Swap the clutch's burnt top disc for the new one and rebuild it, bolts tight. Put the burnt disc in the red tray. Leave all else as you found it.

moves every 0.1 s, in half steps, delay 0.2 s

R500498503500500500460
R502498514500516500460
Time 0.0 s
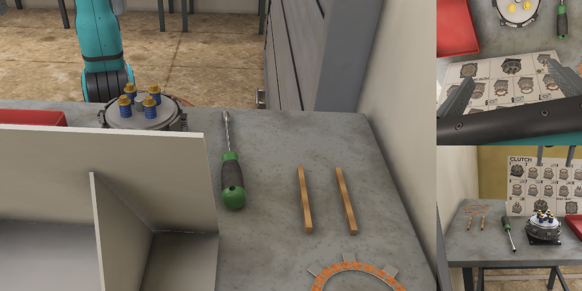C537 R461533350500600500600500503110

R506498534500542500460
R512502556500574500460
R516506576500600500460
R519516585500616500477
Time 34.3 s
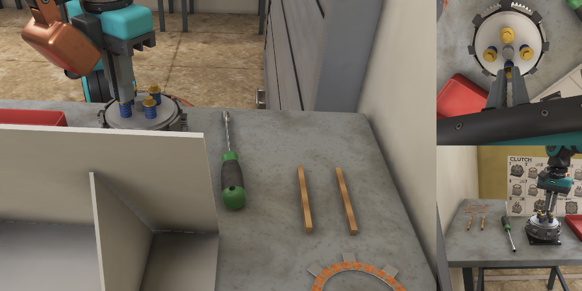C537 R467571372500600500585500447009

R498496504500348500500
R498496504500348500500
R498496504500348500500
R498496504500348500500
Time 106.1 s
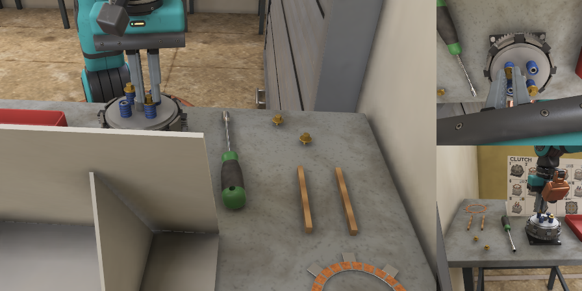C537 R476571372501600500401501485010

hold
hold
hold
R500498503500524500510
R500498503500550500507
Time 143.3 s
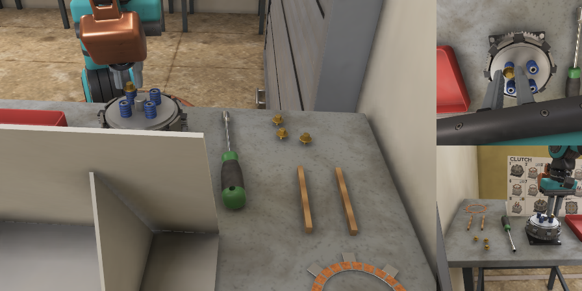C537 R468571382500600500600500499017

R498498501500650500500
R498498501500650500500
R501498502500650500500
R501498502500652500500
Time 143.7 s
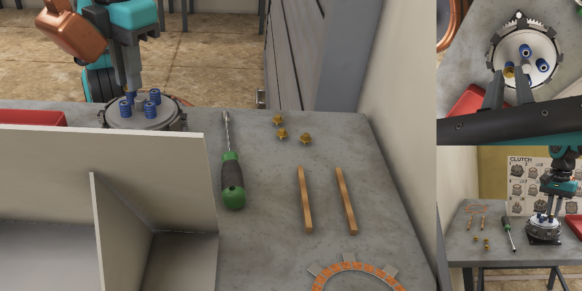C537 R468571381500600500568500426017

R500498503500646500500
R498498501500616500500
R498498501500578500483
R498498501500522500500
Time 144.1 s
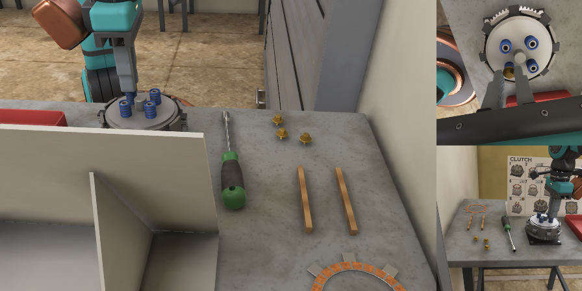C537 R468571382500600500494500400017

R498498501500472500500
R498498501500422500500
R498498501500386500500
R500498503500364500500
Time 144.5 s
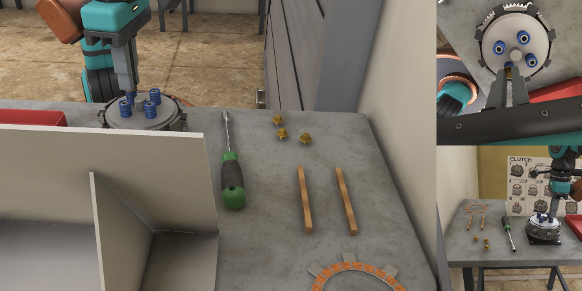C537 R468571381500600500482500402009

R500498503500356500500
R500498503500352500500
R500498503500350500500
R500498503500350500500
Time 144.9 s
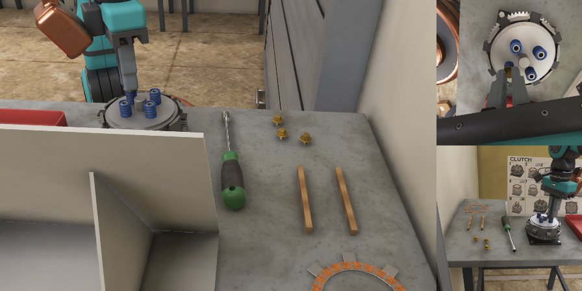C537 R468571381500600500542500409009

R500498503500350500500
R500498503500350500500
R500498503500350500500
R500498503500350500500
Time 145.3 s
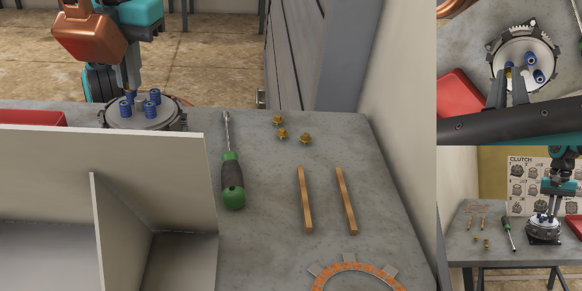C537 R468571381500600500598500478009

R500498503500350500500
R498498501500350500500
R498498501500350500500
R498498501502350499500
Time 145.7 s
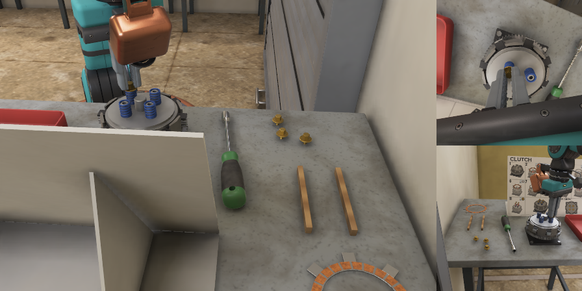C537 R468571381500600500583500556009

R498498501502348499500
R498498501500348500500
R498498501500350500500
R498498501500350500500
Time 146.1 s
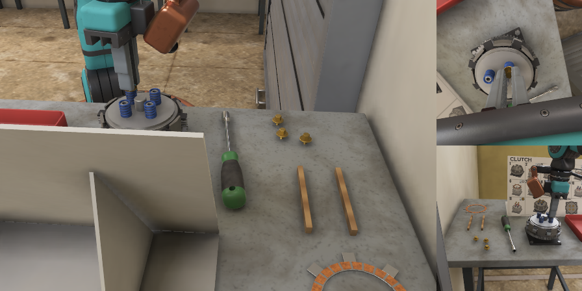C537 R468571381500600500525500597009

R498498501500350500500
R498498501500350500500
R498498501500350500500
R498498501500350500500
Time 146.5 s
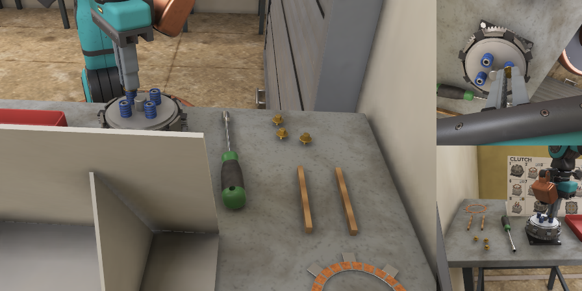C537 R468571381500600500438500578009

R498498501500354500500
R498498501498382501500
R498498501498418501500
R498498501498454501500
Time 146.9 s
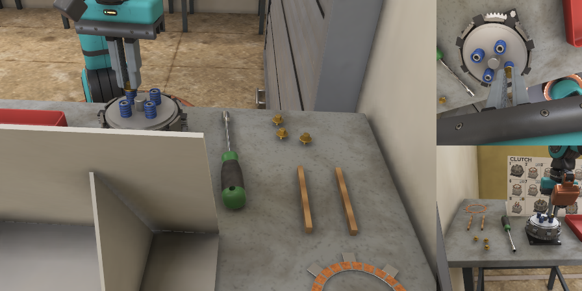C537 R468571382500600500400500510009

hold
hold
hold
hold
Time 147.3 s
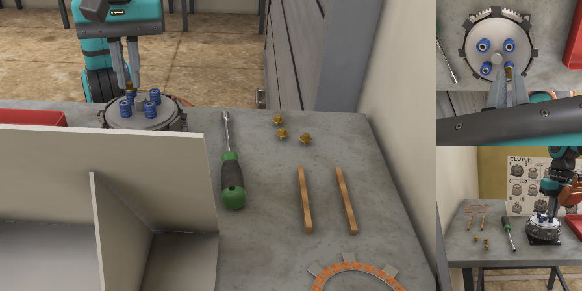C537 R468571382500600500401500483009

hold
R498498501500522500510
R498498501500550500508
R498498501500588500500
R498496501500618500500
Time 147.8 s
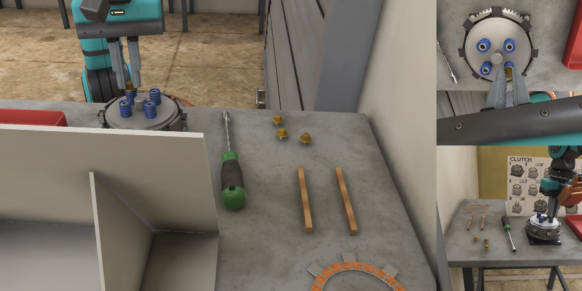C537 R468571381500600500401500484019

R500496503500636500500
R500498503500644500500
R500498503499648498500
R498498501499650498500
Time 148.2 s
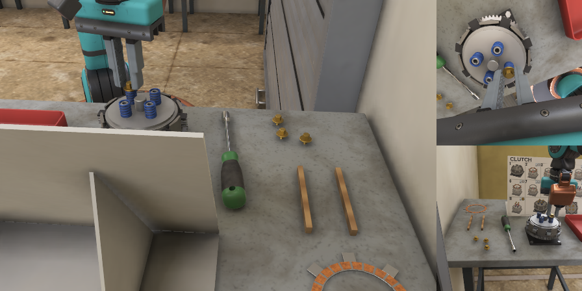C537 R468571381500600500408500538017

R498498501499650498500
R498498501500650500500
R498498501500650500500
R500498503500650500500
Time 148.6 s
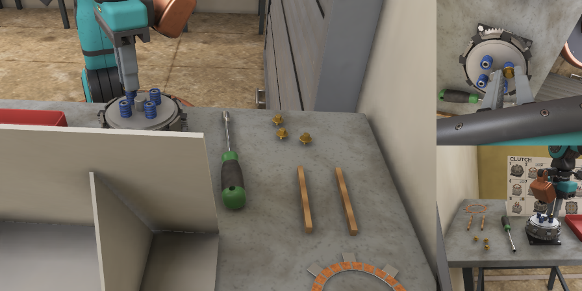C537 R468571381500600500455500589017

R500498503500650500500
R500498503500652500500
R498498501500652500500
R498498501498650501500
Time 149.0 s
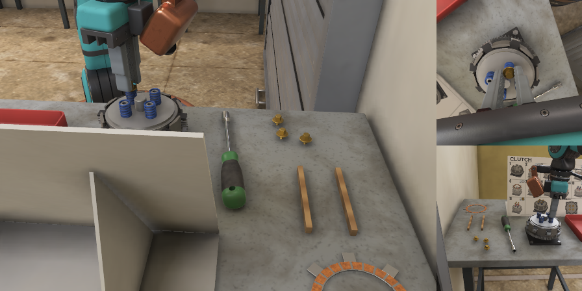C537 R468571381500600500543500590017

R498496501498650501500
R500496503498650501500
R500498503499650498500
R500498503499650498500
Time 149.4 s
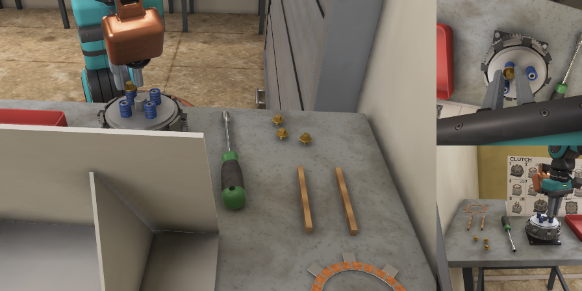C537 R468571381500600500596500529017

R498498501500650500500
R500498500500650500500
R500498500500650500500
R498498501500650500500
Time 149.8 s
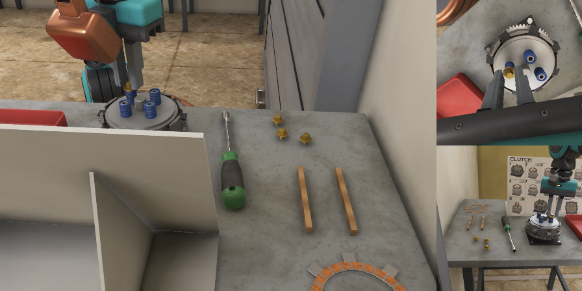C537 R468571382500600500587500450017

R500498503500650500500
R498498501500646500500
R500498503500618500500
R498498501500578500483
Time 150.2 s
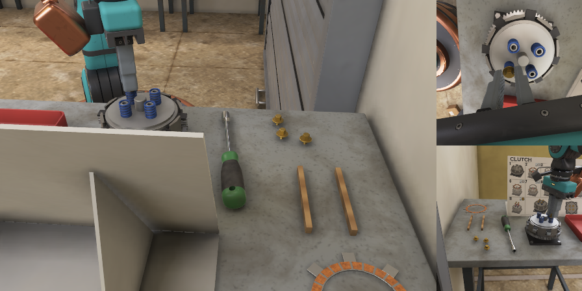C537 R468571381500600500533500406017

R498498501500522500500
R498498501500472500500
R498498501500422500500
R500498503500386500500
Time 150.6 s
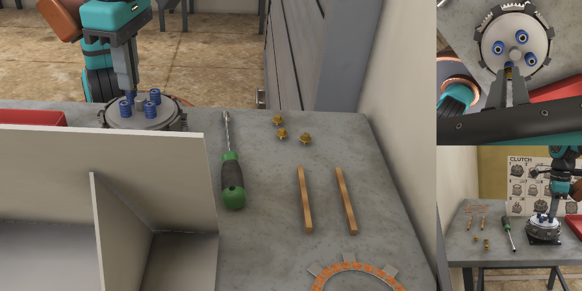C537 R468571381500600500473500404010

R500496503500364500500
R500496503500356500500
R500496503500352500500
R500498503500350500500
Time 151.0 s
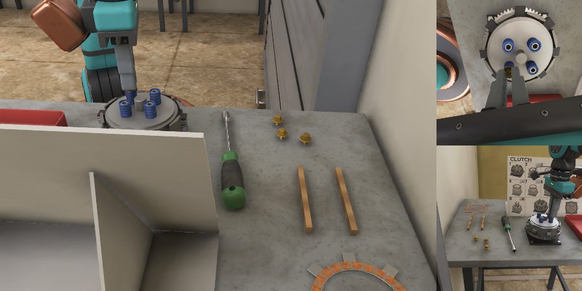C537 R468571381500600500523500403009

R500498503500350500500
R500498503500350500500
R500496503500350500500
R500496503500350500500
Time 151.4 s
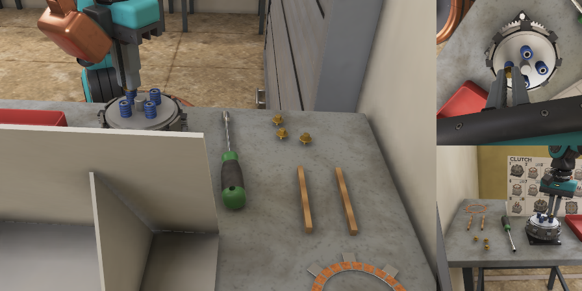C537 R468571381500600500581500441009

R500498503500350500500
R500498503500350500500
R500498503500348500500
R498498501500348500500
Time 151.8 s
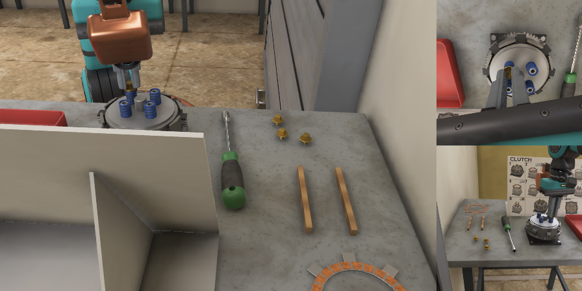C537 R468571381500600500596500529009

R497496503500350500500
R497496503500350500500
R498498501500350500500
R498498501500350500500
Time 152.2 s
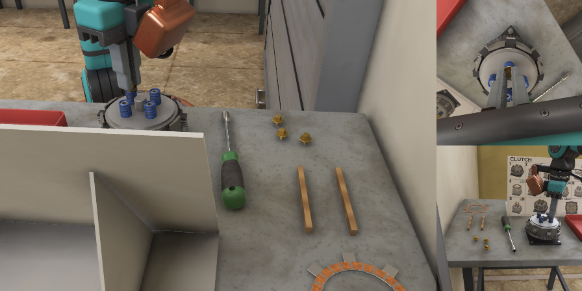C537 R468571381500600500544500590009

R498498501500350500500
R498498501500350500500
R498496501500350500500
R498496501501350502500
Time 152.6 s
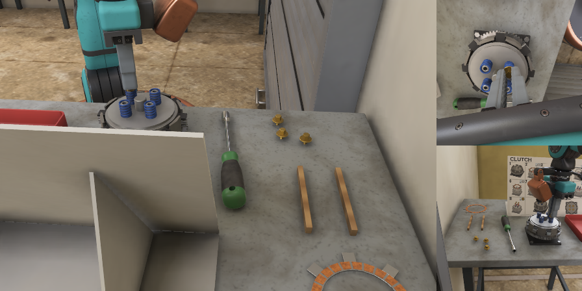C537 R468571381500600500465500594009

R498498501500350500500
R498498501498354501500
R498498501498382501500
R498498501498418501500
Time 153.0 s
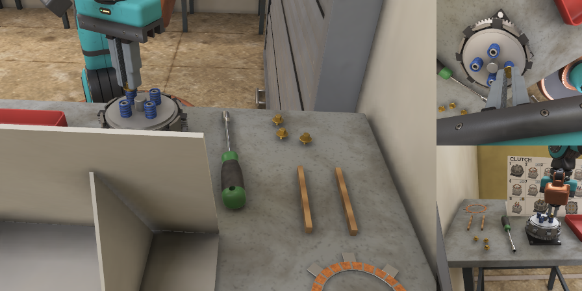C537 R468571382500600500408500538009

R498498501500454500500
hold
hold
hold
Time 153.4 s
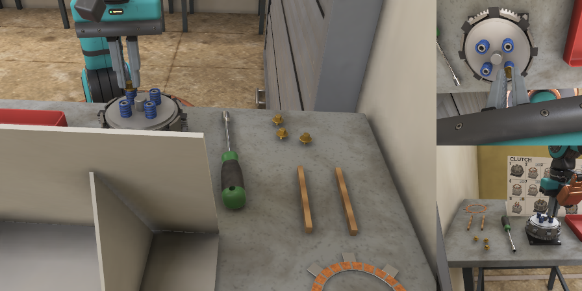C537 R468571382500600500401500486009

hold
hold
R498498501500522500510
R498498501500550500508
R498498501500588500500
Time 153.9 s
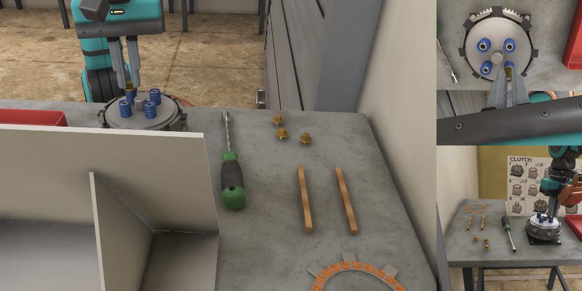C537 R468571382500600500402500482009

R498496501500616500500
R500496503500636500500
R500498503500644500500
R500498503500648500500
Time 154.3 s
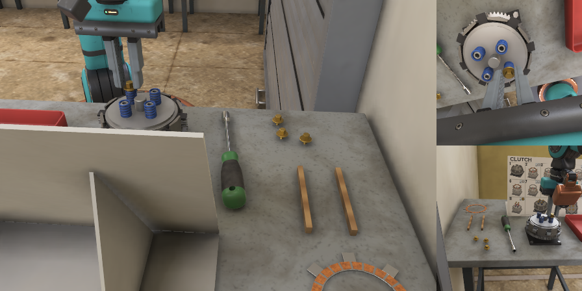C537 R468571381500600500401500511017

R498498501500650500500
R498498501500650500500
R498498501500652500500
R498498501500650500500
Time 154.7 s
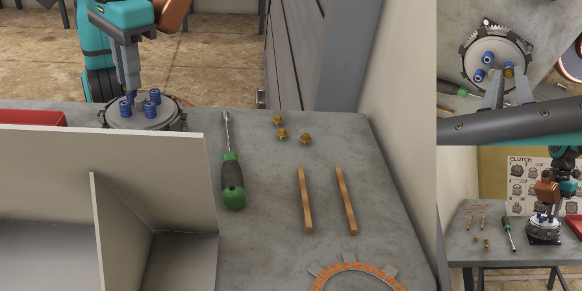C537 R468571382500600500446500584017

R500498503500650500500
R500498503497650500500
R500498503497650500500
R498498501498650501500
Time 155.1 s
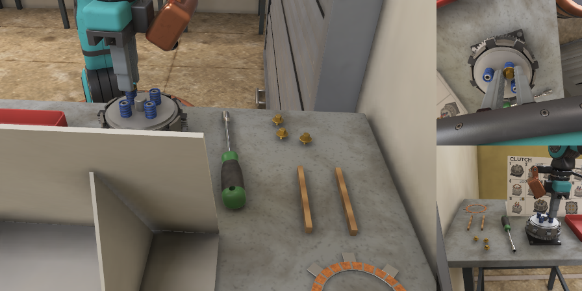C537 R468571381500600501524499597017

R498496501500650500500
R500498500500652500500
R500498503500652500500
R500498503500650500500
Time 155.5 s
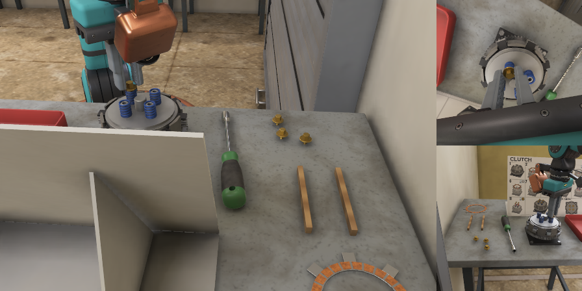C537 R468571382500600500582500557017

R500498503500650500500
R498498501500650500500
R498498501500650500500
R498498501500650500500
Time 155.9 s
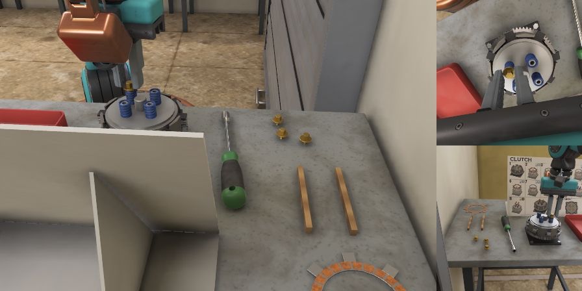C537 R468571382500600500595500469017

R498496501500650500500
R500496503500650500500
R500498503500646500500
R500498503500616500500
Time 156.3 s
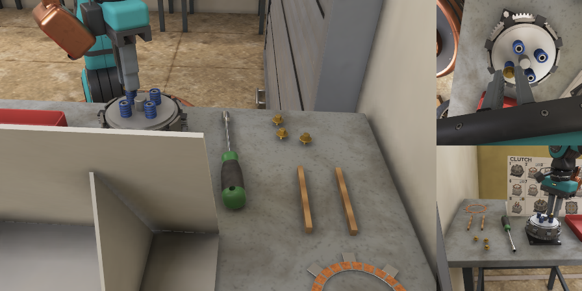C537 R468571381501600500551500414017

R500498500500578500483
R500498500501522502500
R498498501501472502500
R498498501500422500500
